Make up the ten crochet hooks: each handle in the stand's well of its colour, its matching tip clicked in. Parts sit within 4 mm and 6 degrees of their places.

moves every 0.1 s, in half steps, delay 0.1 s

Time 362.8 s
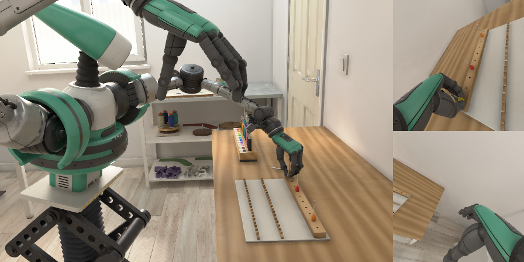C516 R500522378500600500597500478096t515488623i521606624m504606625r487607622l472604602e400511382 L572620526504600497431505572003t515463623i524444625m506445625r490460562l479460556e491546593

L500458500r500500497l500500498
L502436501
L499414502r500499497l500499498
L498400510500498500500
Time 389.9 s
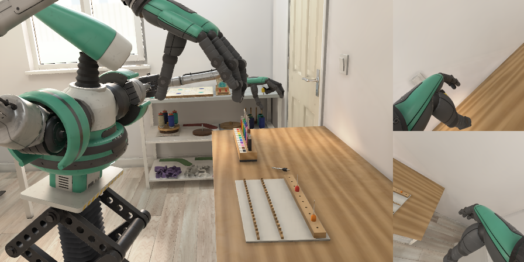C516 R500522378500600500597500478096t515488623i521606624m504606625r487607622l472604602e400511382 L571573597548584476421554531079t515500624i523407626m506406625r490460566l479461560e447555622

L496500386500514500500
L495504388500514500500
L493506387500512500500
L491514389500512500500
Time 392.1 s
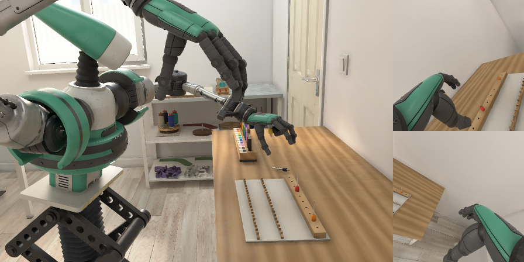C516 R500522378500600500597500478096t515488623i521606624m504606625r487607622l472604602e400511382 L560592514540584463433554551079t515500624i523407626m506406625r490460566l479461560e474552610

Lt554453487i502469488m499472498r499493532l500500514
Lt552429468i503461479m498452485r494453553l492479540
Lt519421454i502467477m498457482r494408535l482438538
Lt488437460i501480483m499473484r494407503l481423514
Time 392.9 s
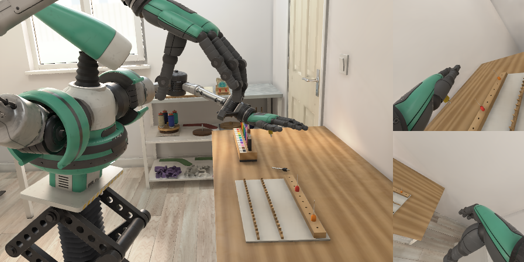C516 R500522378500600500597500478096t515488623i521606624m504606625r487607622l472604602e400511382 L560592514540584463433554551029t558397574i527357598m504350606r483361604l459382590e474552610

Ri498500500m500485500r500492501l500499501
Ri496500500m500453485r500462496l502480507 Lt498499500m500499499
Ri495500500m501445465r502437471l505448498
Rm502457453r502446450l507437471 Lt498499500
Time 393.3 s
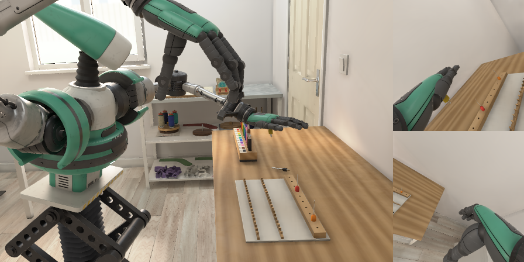C516 R500522378500600500597500478096t515488623i520606624m504597625r487602622l472603603e400511382 L560592514540584463433554551030t557397574i527356596m505347602r482356598l460378585e474552610

Ri498500500m502481463r502472451l505457452 Lt501500500
Rr501495472l502486460
Rl500500482 Lt499500500
Rr500501497l500501496 Lt497499500
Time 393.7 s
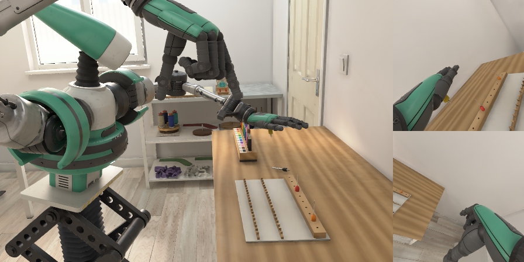C516 R500522378500600500597500478072t515488623i516605624m506544576r490540570l478538565e400511382 L560592514540584463433554551030t556396574i527356596m505347602r482356598l460378585e474552610

Rt500505501i499495501r500500498l501500498 L499498491499500502500
Rt500511501i500489501 L494498476493500506500t499499500
Rt500512501i500488501 L491500458487500512500t502501500
Rt500513500i500487500 L488500444477500519500
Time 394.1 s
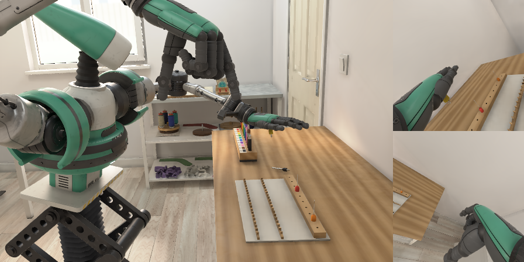C516 R500521378500600500597499478064t515493624i515600625m506543574r490540566l479539560e400511382 L560591511538584462432554550029t554395575i527356596m505347602r482356598l460378585e475552609

Rt500512500i500487500 L488498437472500521500t498499500
Rt500513500i500487500 L488500439471500523500t499499500
R504506510t500514500i500487500 L488500444471500525500e523512479
R514520529503502499500t500512500i500488500 L489500446469500524500t501500500e525516475
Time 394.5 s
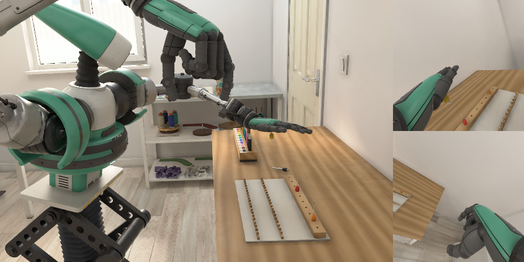C516 R500522378500600500597500478043t515507624i515585625m506543574r490540566l479539560e400511382 L557592500528581449426552542029t555396575i527356596m505347602r482356598l460378585e481555605

R523536550508506497500t500510500i500489500 L490500449469500524500t501500500
R534550567513508494500t500509500i500496500 L491502451471500525500
R540556578516508493500t500502500i500496500 L491500451471500523500
R540562583518510492500t500503500 L491502451471498523500
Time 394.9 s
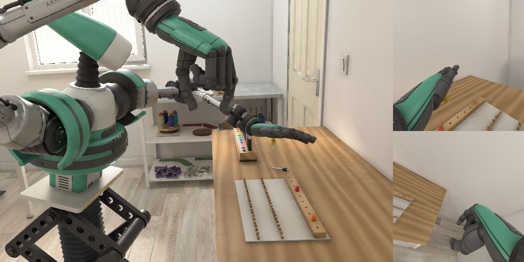C516 R504529388503600504597499474020t515522624i515570625m506543574r490540566l479539560e401512381 L554591487512570430416544530030t557396574i527356596m505347602r482356598l460378585e486559600

R540562583521512491500t500503499i500495499 L490502451470500522500t499499500
R542564583522514489500t501516496i502484496m500500498r500500498l500501498 L490502451469500524500
R542564583523514490500t500503500i500497500m500501500r501500500l500501500 L490502451469500524500
R542564583523514490500t501511497i501490497m500500498r500500498l500500498 L488502448471500525500
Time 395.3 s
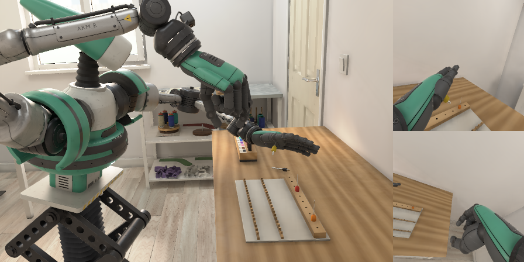C516 R514542406509598518594497466011t515528623i516564624m506543574r490540566l479539559e405510382 L552591475501555416409535522029t556396574i527356596m505347602r482356598l460378585e488569594

R542562583523514490500t499492502i498509502m500500501r500500501l500500501 L488502444471498523500
R540562585523514490500m500500501 L488502439470498522500
R542564583522514489500e553478523 L488504439471500523500
R545564582522512489500t500497501e567496516 L487502441475500520500
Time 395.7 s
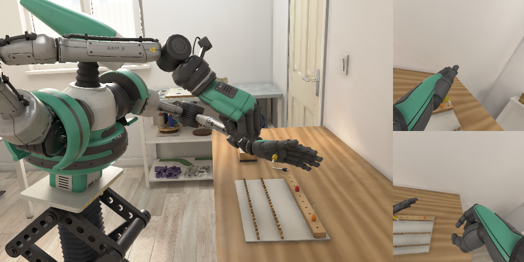C516 R523555424518593532590498456011t515529624i515565625m506543574r490540565l478539559e413505386 L549591463493535407404522515029t556396574i527356596m505347602r482356598l460378585e489582586

R547562583521512491500e578514505 L488502448481498514500
R547560581519512490500i500501500e587532502 L491504462487498510500
R546554574516510491500e584540501 L496498479493500506500
R540546561511506494500e575546502
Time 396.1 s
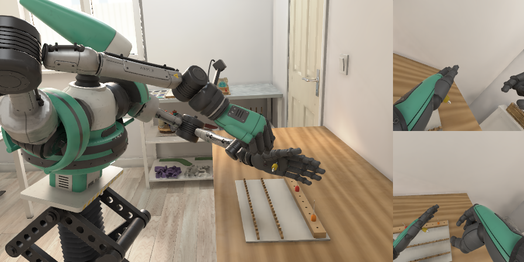C516 R531567440526587542586499449015t515525625i515568625m506544574r490540566l478539560e429507389 L547591453490521403402513512029t556396574i527356596m505347602r482356598l460378585e488593576

R532530545509506495500e556540501
R520520530e538528502
R511510515503502497500e521516502
R504504506e508508501
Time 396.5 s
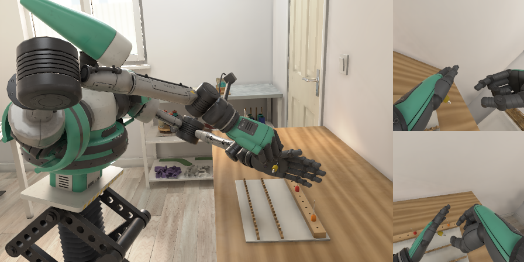C516 R539576453531583547583500445016t515525625i515568625m506544574r490540566l478539560e441514389 L547591451490519402401511512029t556396574i527356596m505347602r482356598l460378585e488593575

hold
hold
hold
hold
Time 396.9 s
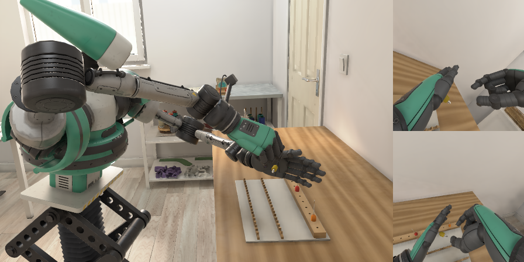C516 R540576453532582548583500445016t515525625i515568625m506544574r490540566l478539560e442515389 L547591451490519402401511512029t556396574i527356596m505347602r482356598l460378585e488593575

R503514508503498497500t500502500i500498500e509520493
R510530517509496493500t500506499i500496499e517534490
R517546526518496488500t501515496i502487497m500500497r500500498l501500498e524546488
R519552533522494483500t500503499i500498500m499500500r500500501l501500500e527558487
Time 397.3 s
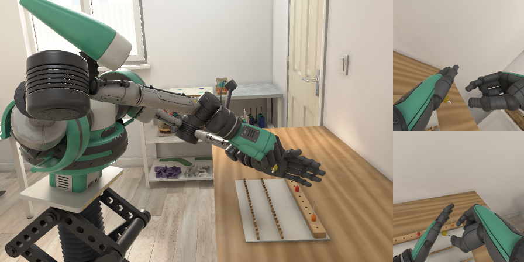C516 R541579455533580551584500446013t515527625i515567625m506544574r490540566l478539560e444519388 L547591451490519402401511512029t556396574i527356596m505347602r482356598l460378585e488593575

R516542535519494486500t501509498i501492498m500500498r500500499l500500499
R515528527512496492500t500492502i499506502m500500502r500500501l500500501
R512514520
R506508513t499492502
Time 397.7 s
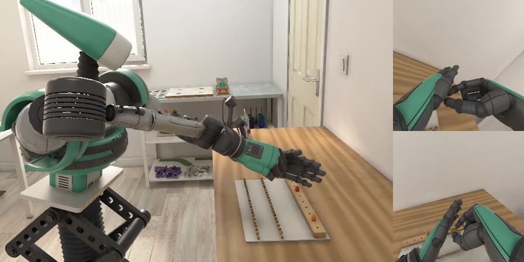C516 R545588463537569561586499449004t516533623i516562624m506543573r490540565l479539559e450529387 L547591451490519402401511512029t556396574i527356596m505347602r482356598l460378585e488593575

R501502507501500498500
hold
hold
hold
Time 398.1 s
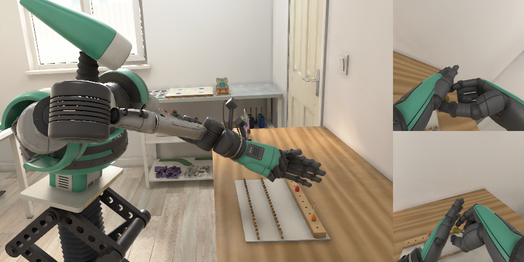C516 R546589464538569562586499449012t515528625i515565626m506544575r490540566l479539559e451530388 L547591451490519402401511512029t556396574i527356596m505347602r482356598l460378585e488593575

hold
Rt500507500i500495500
hold
Rt500507500i500494500
Rt500506500i500494500
Rt500506500i501494500
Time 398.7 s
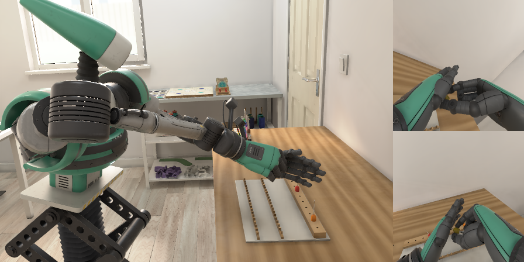C516 R546589464538569562586499449003t515534625i515561626m506544575r490540566l479539559e451530388 L547591451490519402401511512029t556396574i527356596m505347602r482356598l460378585e488593575

Rt501506498i501494498m500500499
Rt502514494i503486494m500500497r500501498l500500498
Rt503522490i504479490r500500497
Rt502523490i504478490m500500497l501500497
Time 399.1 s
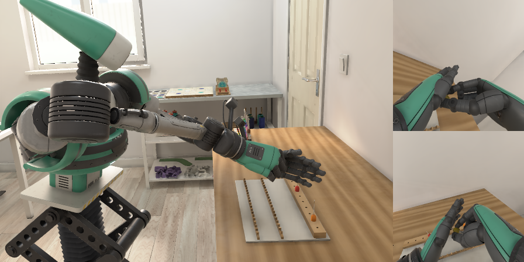C516 R546589464538569562586498449001t515535625i516559626m506544574r490540566l479539559e451530388 L547591451490519402401511513029t556396574i527356596m505347602r482356598l460378585e488593575

R500498500t502522491m500500497r500500497
Rm500500497r500500497l501501498
Rm500500497l500500498
R499500497m500500497r500500497l500500498
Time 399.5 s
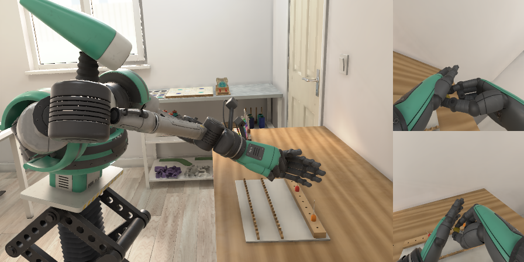C516 R546589464538569562586499449000t515537624i516558625m506544569r490540561l479540556e451530388 L547591451490519402401511512029t556396574i527356596m505347602r482356598l460378585e488593575

R497500497
R496502494m500500497r500501497l500501498
R495502491
R494504489m500500497r500501498l500501498
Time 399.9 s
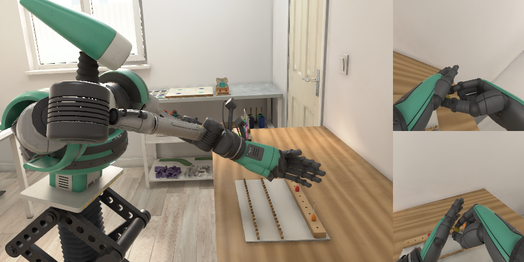C516 R546589463538569562586498449000t515537624i516558625m506544567r490540559l479540554e451530388 L547591451490519402401511512029t556396574i527356596m505347602r482356598l460378585e488593575

R494504487
R494504487
Rm500501498r499501499l500501499
hold
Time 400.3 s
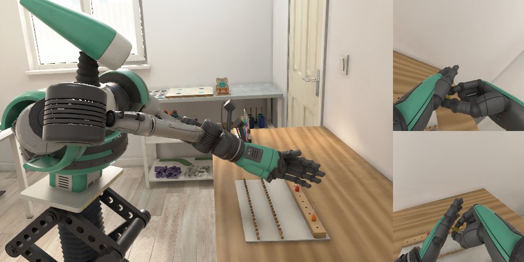C516 R545590462538569562586498449000t517537624i516558625m507544564r490541557l478541552e450531387 L546592450490519402401511512029t556396574i527356596m505347602r482356598l460378585e487594574

hold
Rt500519493i503480492r500502499
Rt500521492i504478491
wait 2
R496500494t500519493i504481492
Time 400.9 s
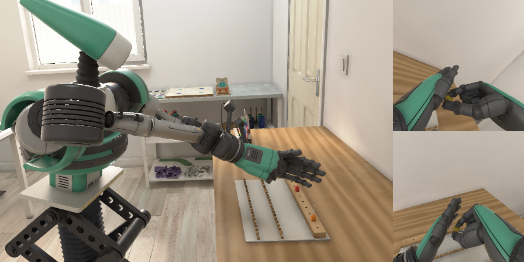C516 R545590461538569562586498449000t516537624i516558625m507545562r490543556l478542551e449531386 L547591451490519402401511512029t556396574i527356596m505347602r482356598l460378585e488593575

R493502491t499517494i503483493
R491506486t499515494i503484493
R490506483t498514495i501485494
R487508478
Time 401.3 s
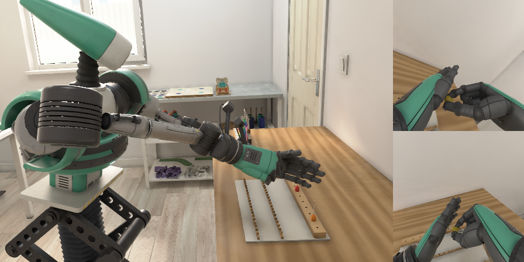C516 R544590460538569562586498449000t516539623i517555624m507545562r490543556l478542551e448531385 L546591450490519402401511512029t556396574i527356596m505347602r482356598l460378585e487594574

R488504482t501506498i500495498
R488506482t501500500i499501500
R488506482t501495503i498506503m500499512r500497510l501497509
R490506481t501499502i499503502
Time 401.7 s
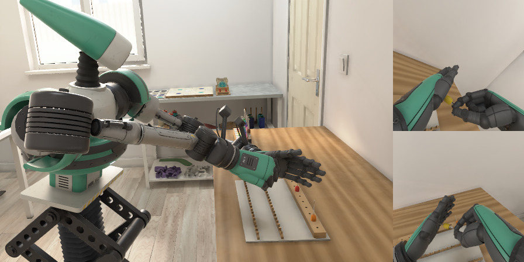C516 R541592456538569562586498449000t514543622i517552623m507545562r490543556l478542551e445533382 L547591451490519402401511512029t556396574i527356596m505347602r482356598l460378585e488593575

R490506483i500500502
R492504488t501504500i501496500l500500502
R495504491i500495500r500500501
R498502495t501504499i501496499
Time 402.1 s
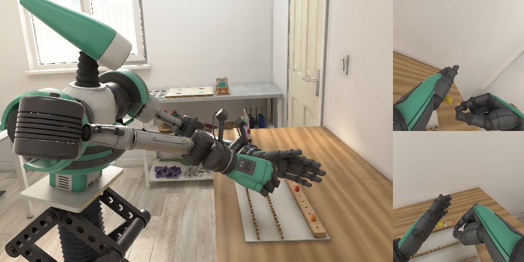C516 R539593452538569562586498449000t515541624i517554626m507544574r490540566l479539560e441534380 L547591451490519402401511512029t556396574i527356596m505347602r482356598l460378585e488593575

Rt501505498i501495498m500500498r500500498l500501498
Rt501506498i501495498m500500497r500500497l501500497
Rt500504499i500496499r500500498l501500498
Rt500496500i499503500m500499500r500500501l501500500
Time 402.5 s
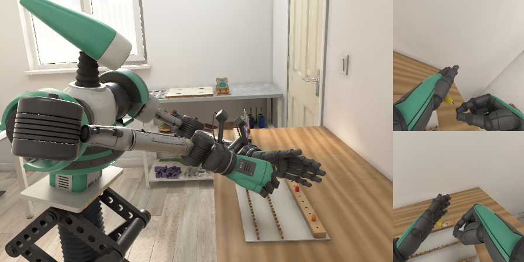C516 R539593452538569562586498449000t515542624i517553626m507544572r490540564l479539558e441534380 L547591451490519402401511512029t556396574i527356596m505347602r482356598l460378585e488593575

Rt500488500i499510500m500500502r500500502l500500502
Rt500486500i499512499m500500503r500500502
Ri499510500
Rr500500501
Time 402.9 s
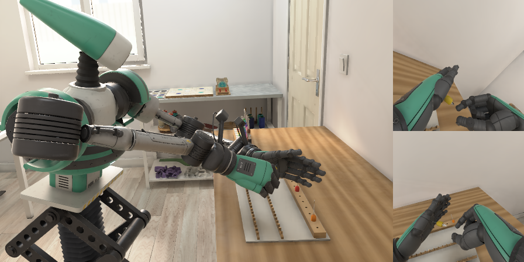C516 R539593452538569562586498449007t515531624i516563625m507544574r490540565l479539559e441534380 L547591451490519402401511512029t556396574i527356596m505347602r482356598l460378585e488593575

hold
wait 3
R501498503
R502492505497498501500
R507484509493496501500
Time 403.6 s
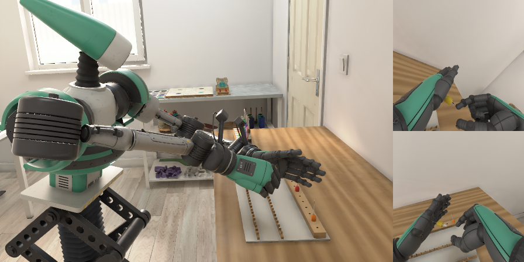C516 R539593452538569562586498449012t515528624i515565626m507544574r490540566l479539559e441534380 L547591451490519402401511512029t556396574i527356596m505347602r482356598l460378585e488593575

R511476515488494502500
R516472526486492503500
R520474532483490504500
R520484532483490504500
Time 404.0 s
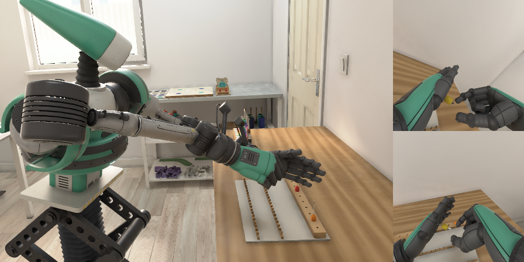C516 R541589455534574558588496453012t515528624i515565626m507544574r490540566l479539559e444528384 L547591451490519402401511512029t556396574i527356596m505347602r482356598l460378585e488593575

R516498526488494504500
R510508519
R506508513
hold
